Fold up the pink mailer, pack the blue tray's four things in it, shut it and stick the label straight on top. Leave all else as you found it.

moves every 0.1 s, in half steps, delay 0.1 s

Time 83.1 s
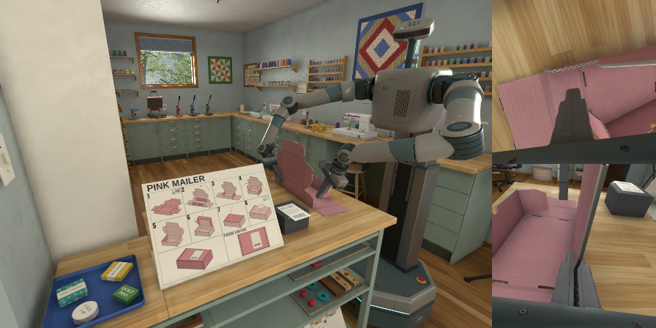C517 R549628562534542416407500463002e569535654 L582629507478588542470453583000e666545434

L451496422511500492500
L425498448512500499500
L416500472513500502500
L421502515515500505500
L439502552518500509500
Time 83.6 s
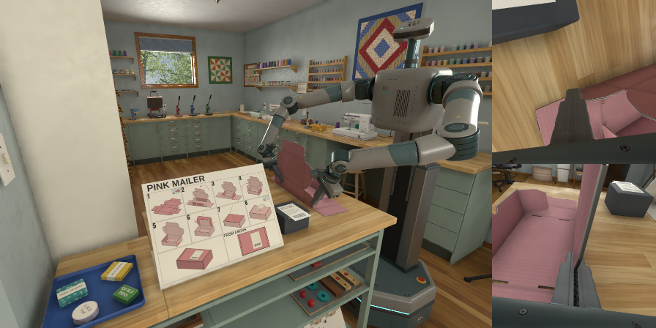C517 R549628562534542416407500463002e569535655 L569629496481585550469447579000e661548439

L483502561518500509500
L530500548515498510500
L559498538511498514500
L569498541506500519500
L564500552499500524500
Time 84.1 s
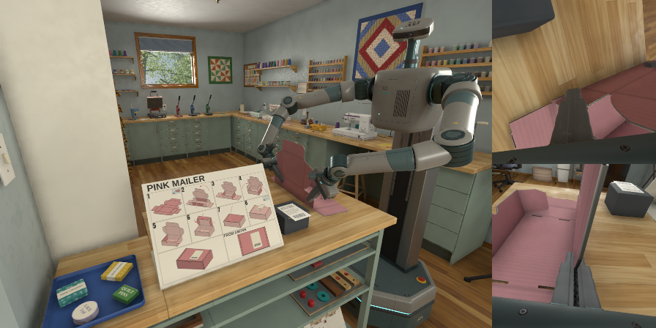C517 R550628562534542416407500462002e569535654 L572630506474578557474437573000e666553438

L550498565493500528500
L536498576489500530500
L517498582487502531500
L495496582486502533500e485522522
L475496579486500533500e478536536
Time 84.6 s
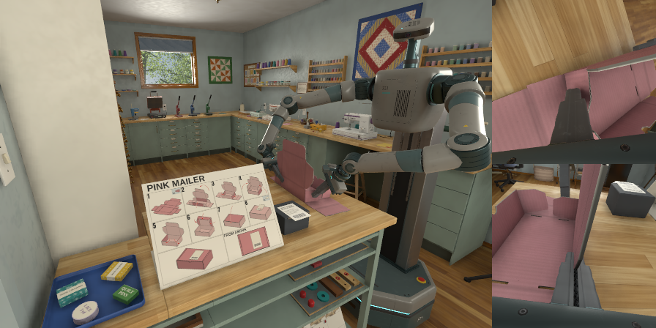C517 R550628562535542416408500462003e569535654 L578630521459575551486439578000e671556436

L457494566488500530500e471538541
L450496551491500522500e468532542
L459496529
hold
L492498503498500504500
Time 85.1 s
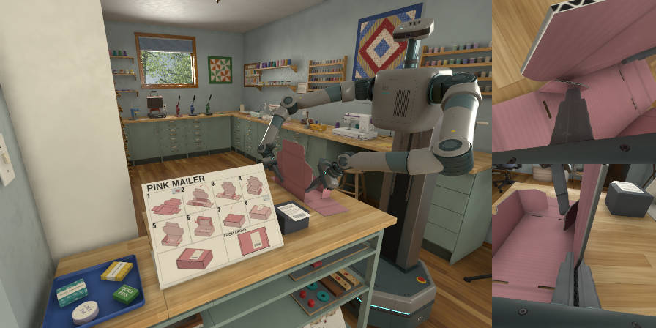C517 R549628562534542416407501463003e569535654 L570629530449572547495443582000e666561442

hold
hold
L504494500
L512478504500498496500
L522458506498496490500
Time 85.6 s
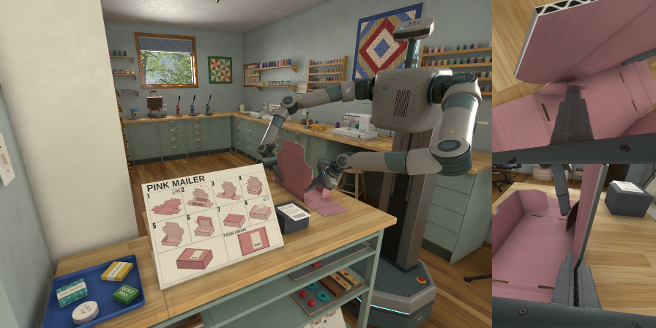C517 R549628562534542416407501463002e569535654 L570629530448572546495443582000e666561442

L537436502495494482500
L552424494490492475500e478438480
L560436465483490471500e482428473
L567458433475486470500e490426471
L568480407469484469500e497432470
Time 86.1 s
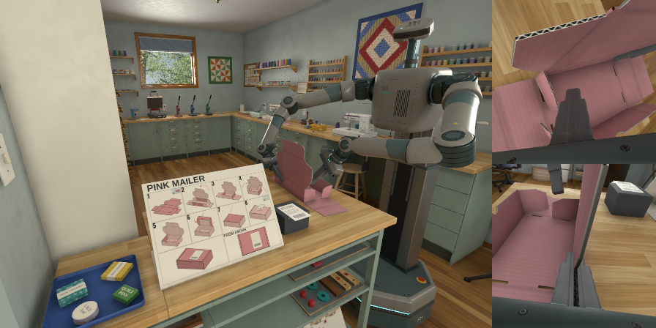C517 R549628562534542416407500463002e569535654 L579617526457583537481452586000e664550438

L569488396467484468500e500438473
L563492404469484472500e500446478
L552494417474486476500
L536496444481492484500
hold
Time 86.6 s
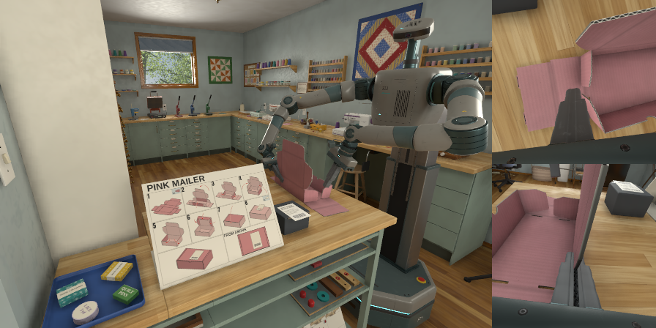C517 R549628562534542416407500463002e569535655 L591615509470594517466473590000e665540433

hold
hold
hold
L508506484502500501500
L514514467505498503500
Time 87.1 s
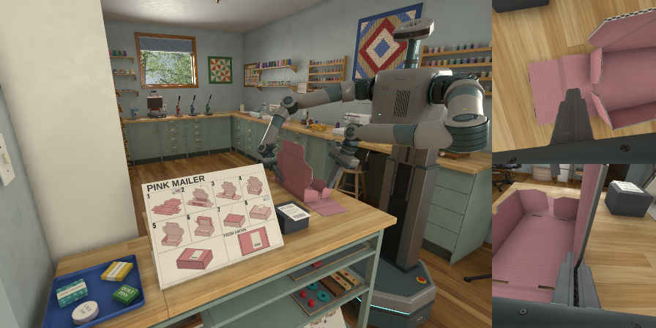C517 R549628562534542416407500463002e569535655 L592615507472595515465476590000e665540433

L524528438509498504500
L532538418511498505500
R502498501494500499500 L537548407513500504500e600510451
R501496503488500496500 L536554409513500504500
R499494506480500495500 L528566429
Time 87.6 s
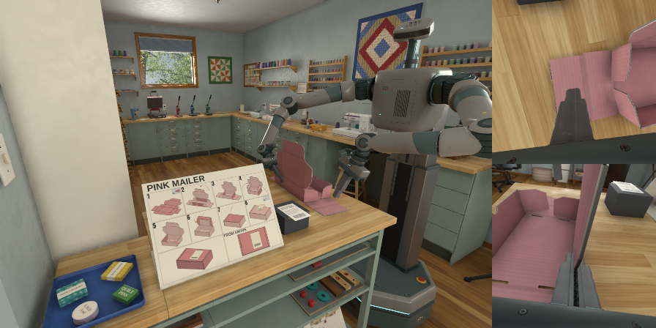C517 R549628562534540415407500463002e570536655 L597623492469593521465468588000e682542424

R498492508477500493500 L519574456505500503500
R498494508478500494500 L508568484
L501556503
R500504504 L493534519
L490514529
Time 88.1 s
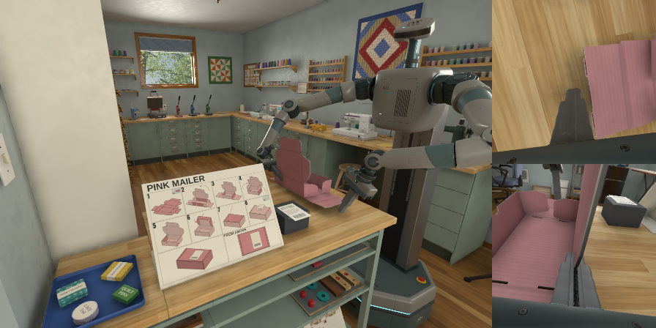C517 R549626563535531412407501463003e571541654 L599636488469592524466465587000e686548425

L489482528502500501500e479496505
L492456525504500502500e485482499
L491430527504500502500e487472494
L487418536505500503500e481470497
L478418558505500503500e465478507
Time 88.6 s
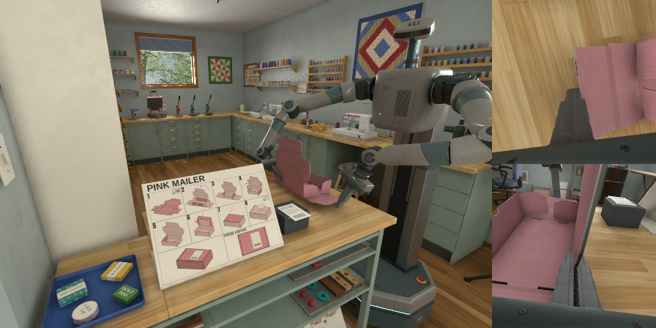C517 R549627563535531412407500463003e571542654 L597628493468591525466464587000e684545425

L472426575505500503500e449482517
L467450589507500504500e438498530
L467472589
L476490571
L488496539
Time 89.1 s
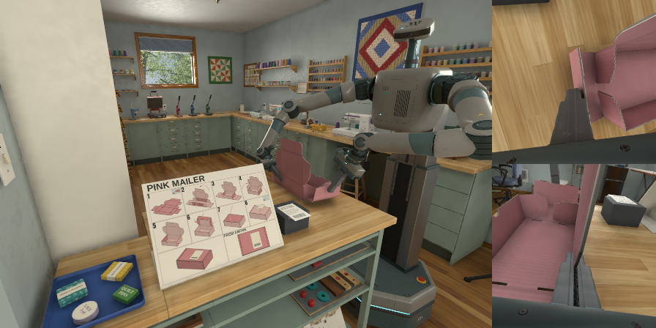C517 R549627563535531412407500463003e571541654 L591618508466590528466460585000e673544429

L509496482
L527496431502500501500
L538516405
L539542408e575500466
L523574444505500503500e549522486
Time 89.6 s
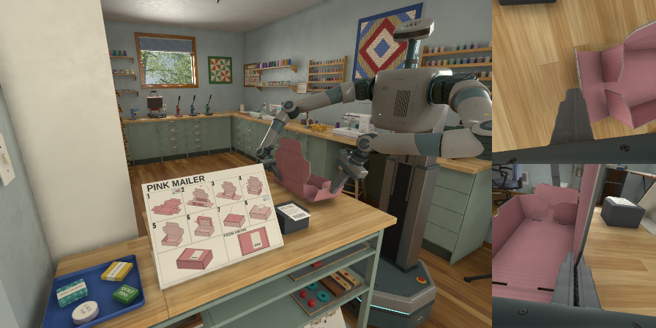C517 R549627563535530412407500463003e571542654 L595620497466589529466459585000e683544425

L507594486508500502500
L492590525510500503500
L483568548511500505500
L479540561511500505500
L478518563511498505500
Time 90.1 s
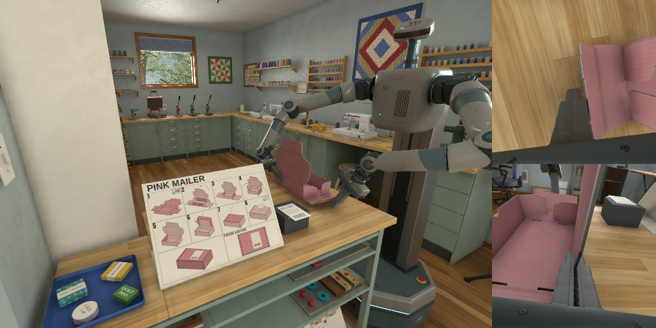C517 R549627563536531412407500463002e571542654 L594636500464586535468453582000e684553428

L481504557513498506500
L485494544514500507500
R504504497501500503500 L489486530514500507500
R505506494507500504500 L493474519513500506500e501496498
R506506492511500505500 L494464517504500502500e487484498
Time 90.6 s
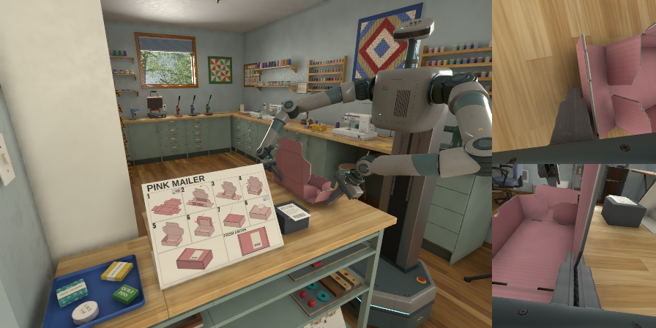C517 R549627563535532412407500463002e571541654 L591635509460581543469444577000e683557430

R506506492513500506500 L493458519495500497500
R505506494514500507500 L491454527489500495500
R507506495513500509500 L488456534488500496500
R504504496512500508500 L488462539
R504502497511500505500 L487472540495500497500
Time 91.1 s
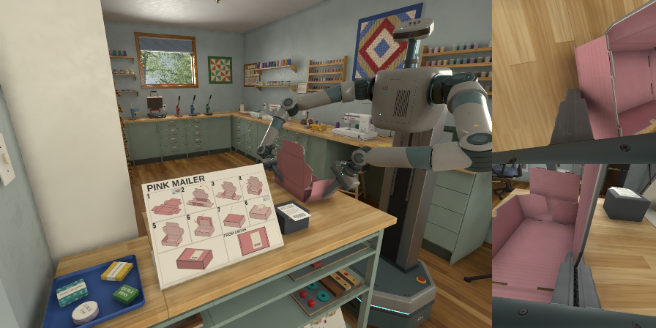C517 R549628562534538414407500463003e570537655 L589627514462584538468449580000e676554432

L489480537495500497500
L491482531490500497500
L496480518478500491500
R503502499 L501470507464500487500e417454537
L503464499453500481500
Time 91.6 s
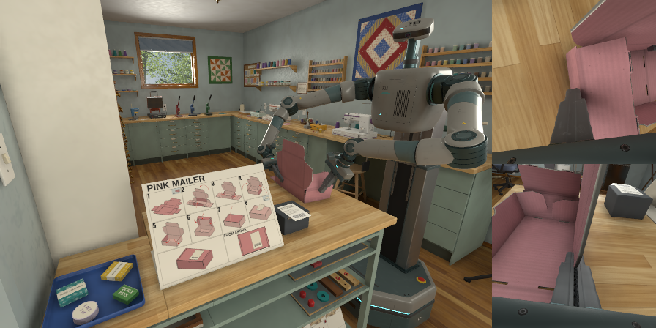C517 R550628562534541415407501463003e570536654 L587624519466590529466460585000e666551437

L504464493449500482500
L504474493461500485500
L504484493
R503500499503500504500
hold
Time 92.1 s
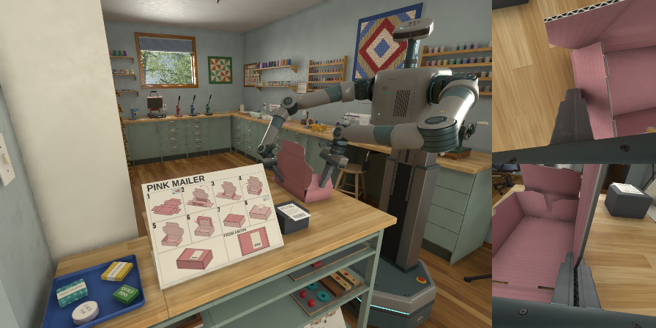C517 R550628562534541415407501463002e570536654 L587619518475597507464484592000e652542444

hold
hold
hold
L503498499500500500540
L503498499500500500540
L503498499500500500540
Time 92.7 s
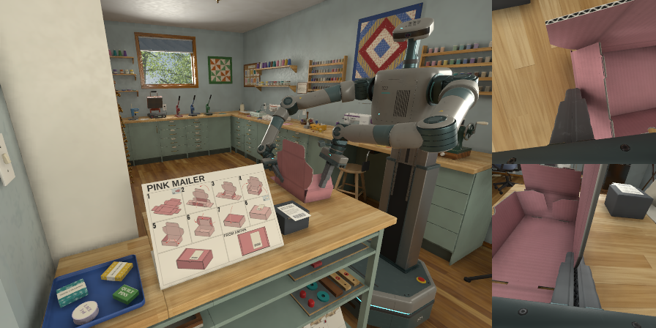C517 R550628562534541415407500463002e570536654 L587619518475597507464484592027e652542444

L502498501500500500518
hold
R501500498
L500504504509500504500
L499514511522500509500
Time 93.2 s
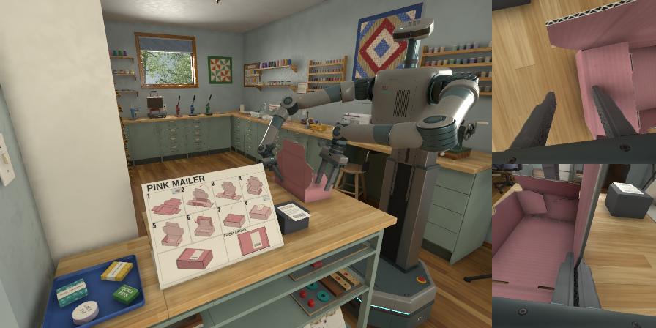C517 R550628562534541416407500463003e570535654 L587619518475597506464485592058e652542444

L495518520535500515500
L490516533543500517500
L485510544533500514500
L481508553513500506500
L482516551487500496500e439502557
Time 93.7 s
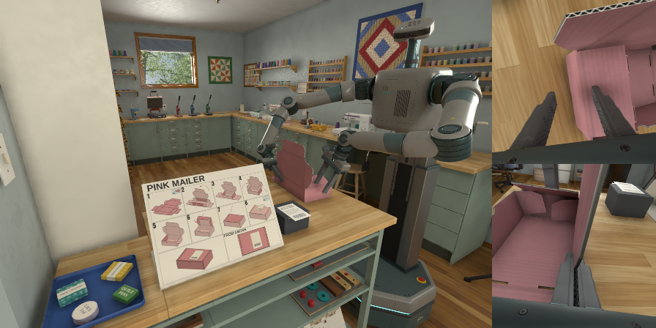C517 R549628563535542416408500462003e570535654 L585621522467591526466463586057e661550440

L487530540464500487500e406488583
L497544521453500481500e401484592
L504546500452500481500
L509544487459500484500
L510544485
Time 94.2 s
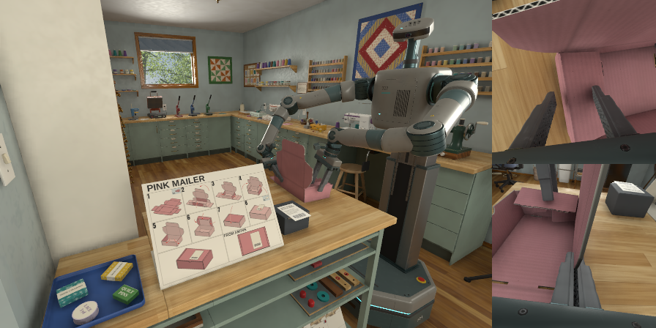C517 R549628563535542416407500462003e569535654 L583623528474596507464484592059e645546454

hold
hold
hold
hold
hold
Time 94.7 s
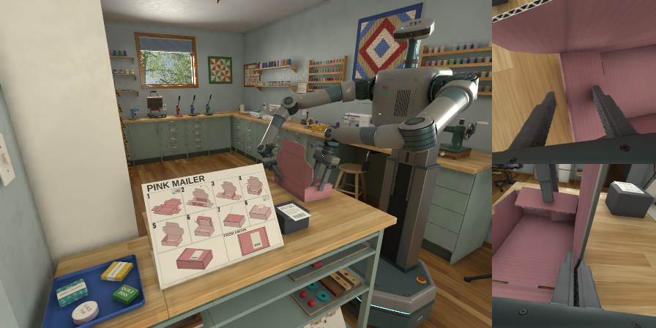C517 R549628563534542416407500462003e569536654 L583624528476597502464489593059e644546455

hold
hold
hold
hold
hold
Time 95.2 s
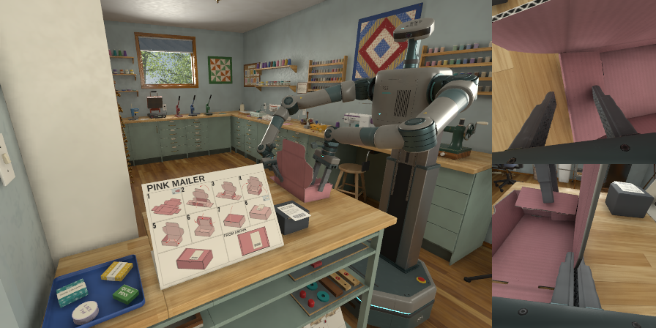C517 R549628563534542416407500462003e569536654 L583624528476597502464489593059e644546455

hold
hold
hold
L508538488489498495500
hold
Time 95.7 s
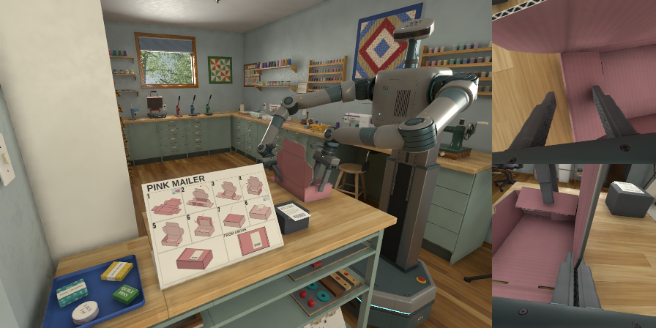C517 R549628563534542416407500462003e569536654 L583624528476597502464489593059e644546455

hold
hold
hold
hold
hold
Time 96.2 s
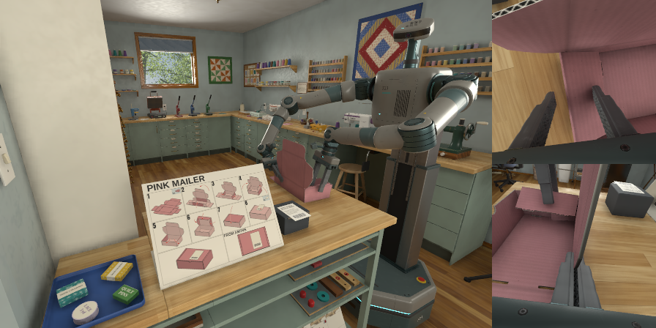C517 R549628563534542416407500462003e569536654 L583625527477597502464490593059e643546455

hold
hold
hold
hold
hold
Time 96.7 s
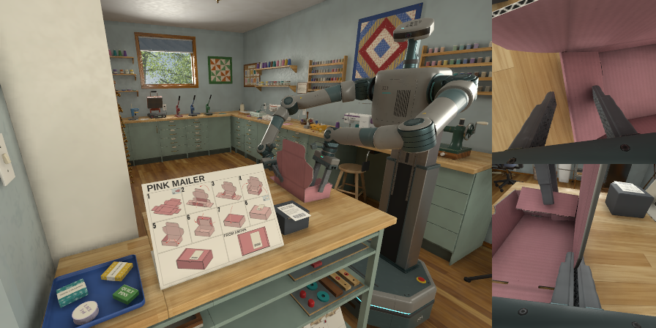C517 R549628563534542416407500462003e569535654 L583625527477597501464490593059e643546455

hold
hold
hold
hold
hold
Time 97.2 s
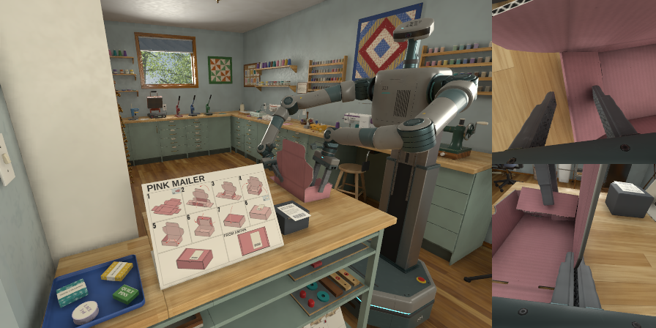C517 R549628563534542416407500462003e569535654 L583625527477597501463490593059e643546456

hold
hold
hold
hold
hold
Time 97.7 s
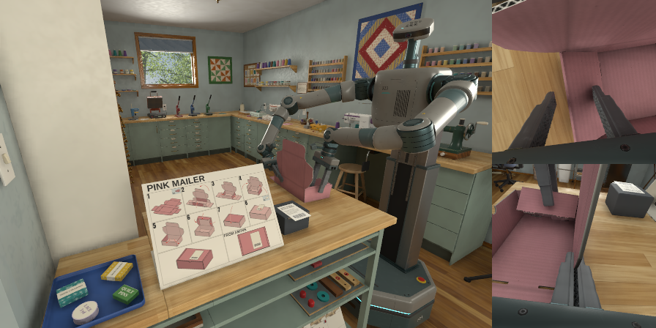C517 R549628563534542416407500462003e569535654 L583626527477597501463491593059e643546456

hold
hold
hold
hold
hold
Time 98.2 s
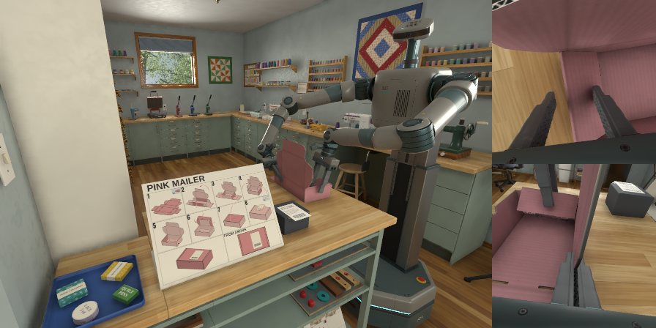C517 R549628563534542416407500462003e569535654 L583626527477597500463491593059e643546456

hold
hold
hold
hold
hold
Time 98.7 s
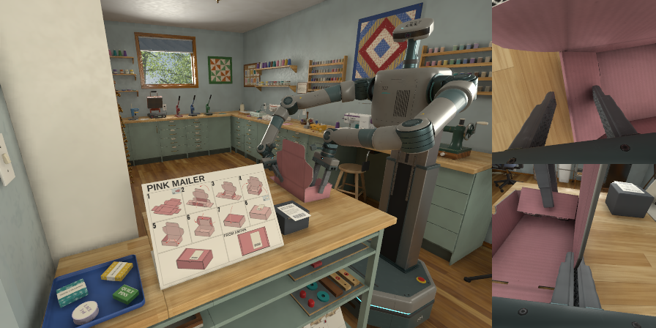C517 R549628563534542416407500462003e569535654 L583627527477597500463492593059e643547456

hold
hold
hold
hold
L510524485489500495500
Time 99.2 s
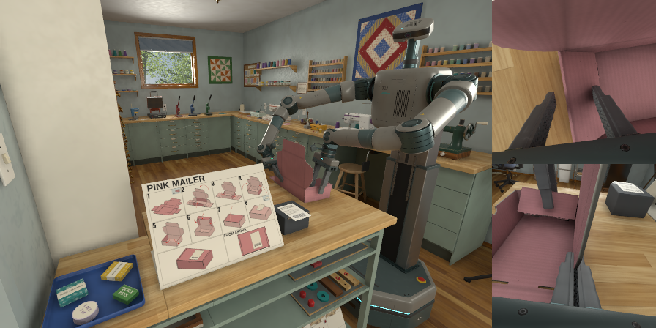C517 R549628562535542416408500462003e569535654 L583627527478597499463492593059e643547456

L512532479485500495500
L513532478485500495500
L512532479
hold
hold
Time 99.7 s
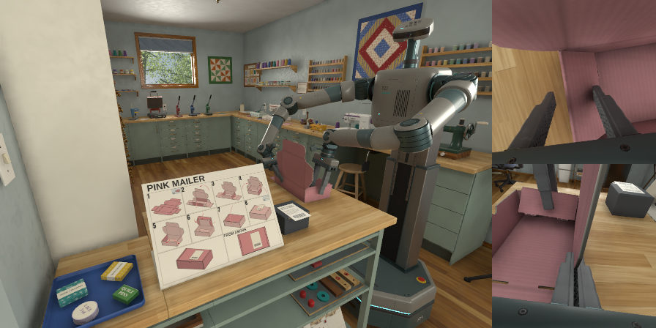C517 R549628563534542416407500462003e569535654 L583628526478597496463495593060e642547457

hold
hold
hold
hold
hold
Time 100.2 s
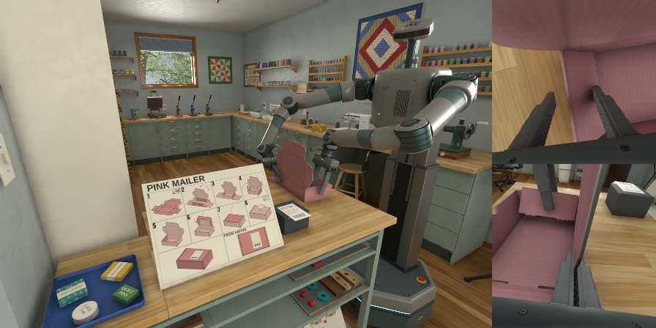C517 R549628563534542416407500462002e569535654 L583628526478598497463495593060e642547457

hold
hold
hold
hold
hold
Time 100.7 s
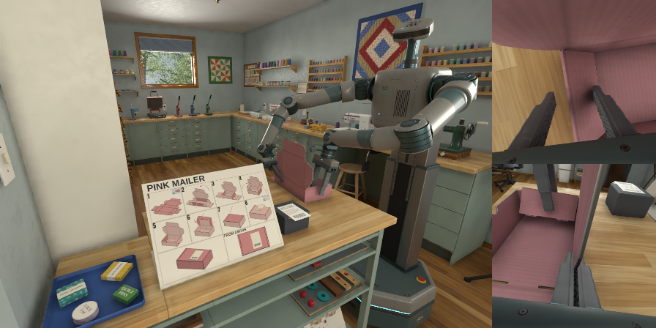C517 R549628563534542416407500462002e569535654 L584629526478598496463496593060e642547457

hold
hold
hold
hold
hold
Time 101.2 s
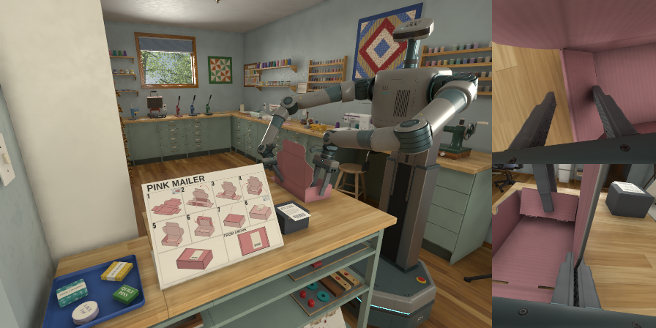C517 R550628562534542416407500462003e569535654 L584629526479598495463496593059e642547458

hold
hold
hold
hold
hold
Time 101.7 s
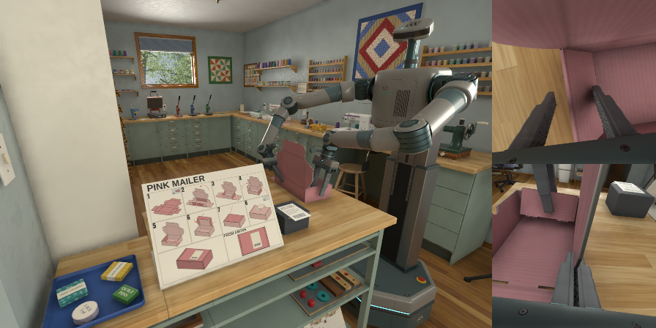C517 R550628562534542416407500462002e569535654 L584630525479598495463497593059e642547458

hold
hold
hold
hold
L506518492
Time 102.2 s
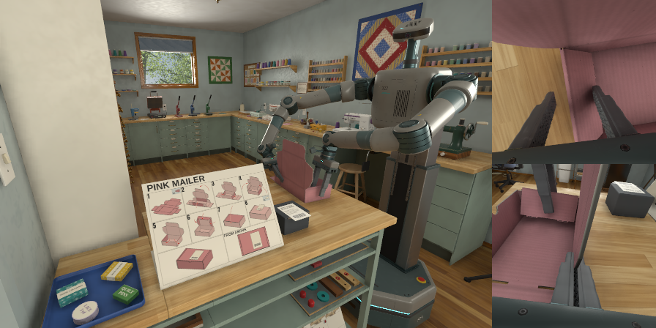C517 R550628562535542416407500462003e569535654 L584630525479598494463497593059e642548458

L506522492
L506522492
hold
hold
hold
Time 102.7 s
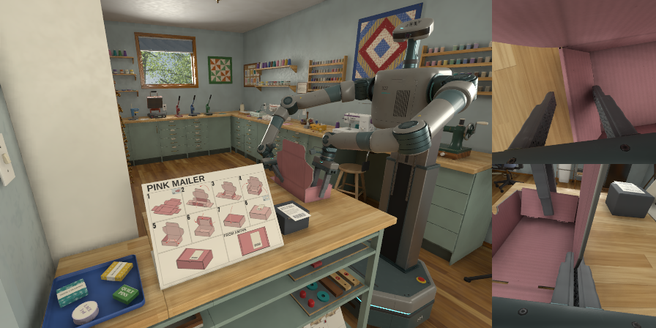C517 R550628562535542416407500462003e569535654 L584632525479598494463497593059e642549458

hold
hold
hold
hold
hold
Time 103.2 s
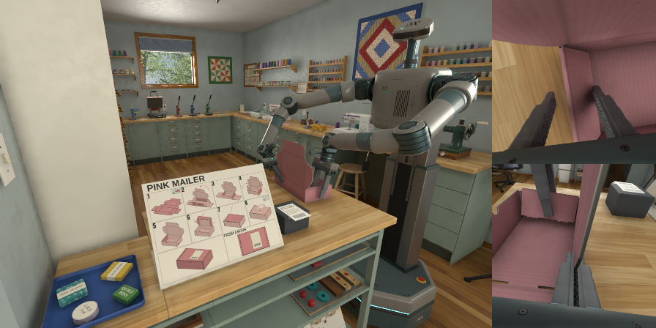C517 R550628562535542416407500462003e569535654 L584633525480598494463498593059e642549459

hold
hold
hold
hold
L505504494496500498460
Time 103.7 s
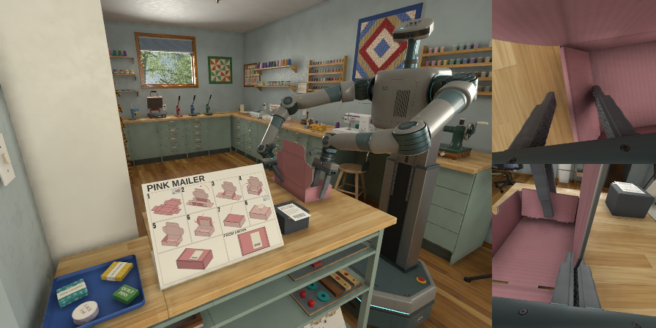C517 R550628562535542416407500462003e569535654 L584633525480598494463498593059e642549459

L505504494496500498460
L505504494498500499460
L508506488496500498490
L506504492496500498490
L506504492496500498490
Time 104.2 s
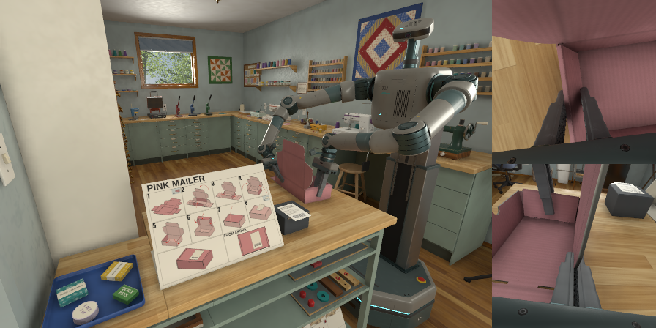C517 R550628561534542416407501463003e569535654 L584633525480598494463498593022e642549459

L506502492496500498490
L506502492496500498490
L505500494496500498491
L504498496496500498492
L506498496496500498492
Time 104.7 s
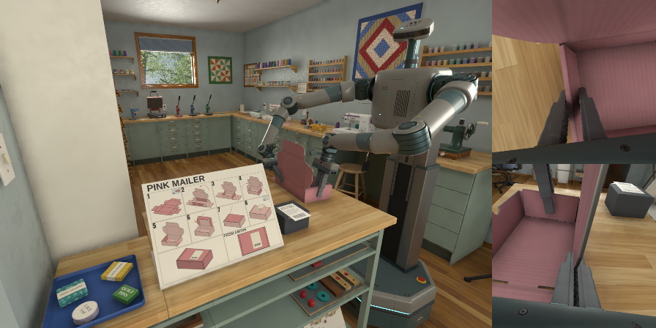C517 R550628561534542416407501463003e569535654 L584633525480598493463499593016e642549459

L506500496498500499492
L504502496498500499493
L504502497498500499495
L504502497498500499495
hold
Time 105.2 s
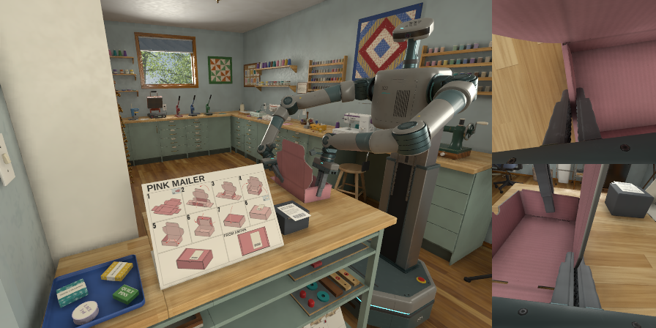C517 R550628562534542416407501463003e569535654 L584633524480598492463500593008e642549459

hold
hold
R502500501501500503523
hold
hold
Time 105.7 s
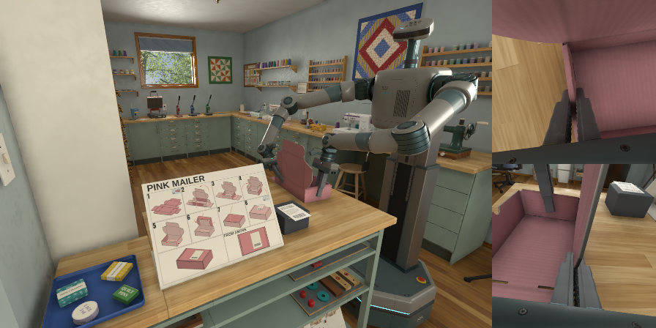C517 R549629562534542416407500463026e569535654 L584633524480598492463500593008e642549459

hold
R500496496 L500502496
R493496492 L493502492
R482496482 L481502484
R469498473 L467502472
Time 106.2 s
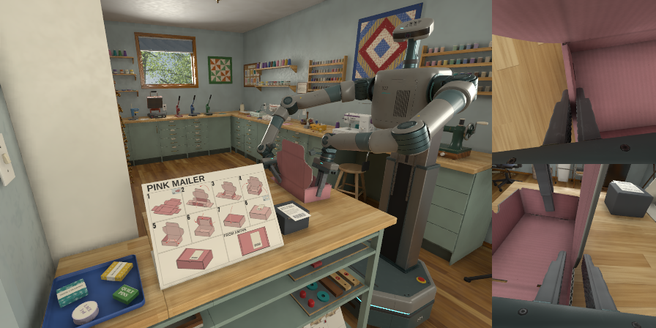C517 R548629561534543416407500463026e569535653 L583633524480598492463500593008e642548459

R453496473 L457502465
R439486488501500498500 L449502459
R431474513 L451502460
R430462546499500497500 L461502465
R436452576 L472502475
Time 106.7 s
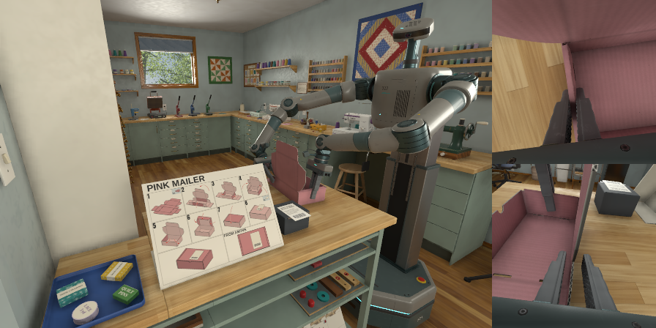C517 R536626561535542416407501462026e568538645 L574633517480598492463500593008e641547459

R444446595499502497500
R459446596498508499500
R481452575497520496500
R502458550497534496500
R519464529498546495500
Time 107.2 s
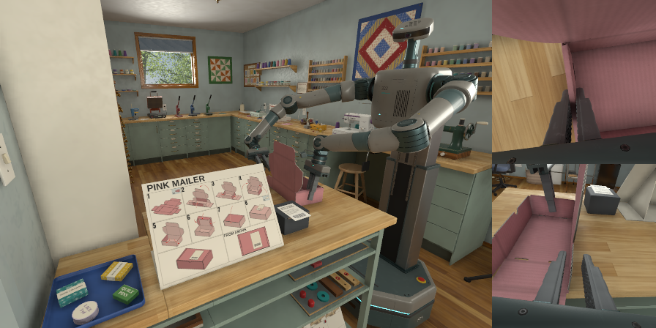C517 R528616577528540413404502471026e570531657 L572633515480598492463500593008e641547459

R535466515498554495500
R546468507498558495500
R564470496498558495500
R587470483496554496500
R602474474497544496500
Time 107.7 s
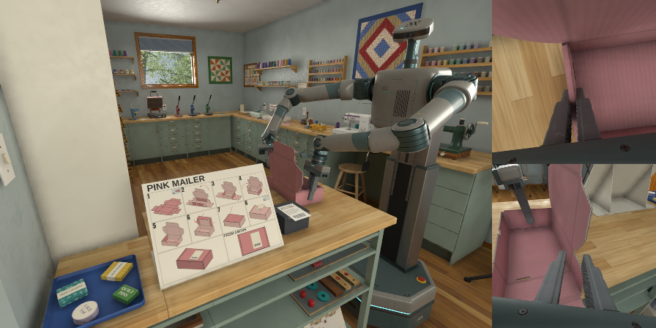C517 R537611578493538408401505510026e582524686 L572633515480598492463500593008e641547459

R597480470500530500500e566540575
R587486469503516504500e547540545
R578492465504508506500e539548530
R565496467e532550520
R552498472500502504500e527548513
